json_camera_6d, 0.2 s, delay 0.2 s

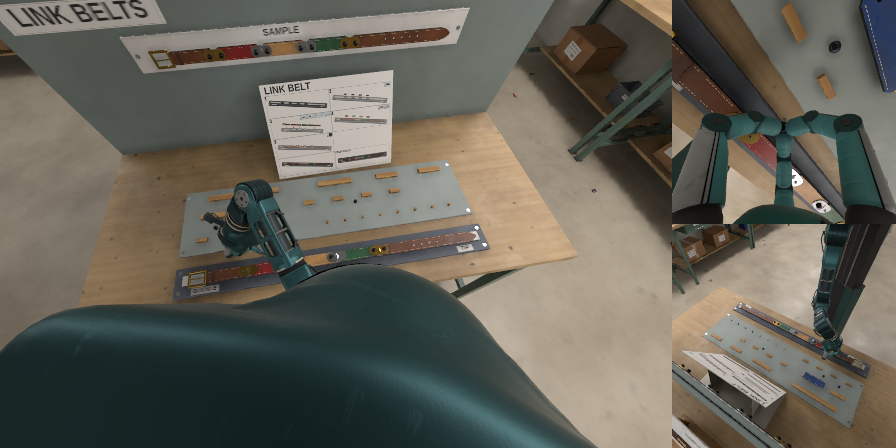R -248 70 748, -4 42 91, 81 -51 27, 7, tips 0 -13 136, 10 6 136, -10 6 136. Base. Head 19 62. Camera 743, 0 -46 -89
{"arm": {"position": [-0.248, 0.070, 0.748], "rotation": [-0.578, -0.753, 0.316, 0.815, -0.511, 0.273], "gripper": 0.007, "thumb": [0.000, -0.013, 0.136], "index": [0.010, 0.006, 0.136], "middle": [-0.010, 0.006, 0.136]}, "base": [0.000, 0.000, 0.000], "head": [0.332, 1.089]}

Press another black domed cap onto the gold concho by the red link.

{"arm": {"position": [-0.238, 0.120, 0.726], "rotation": [-0.431, -0.800, 0.417, 0.902, -0.382, 0.200], "gripper": 0.000, "thumb": [0.000, -0.007, 0.134], "index": [0.001, 0.002, 0.131], "middle": [-0.001, 0.001, 0.129]}, "base": [0.000, 0.000, 0.000], "head": [0.329, 1.089]}
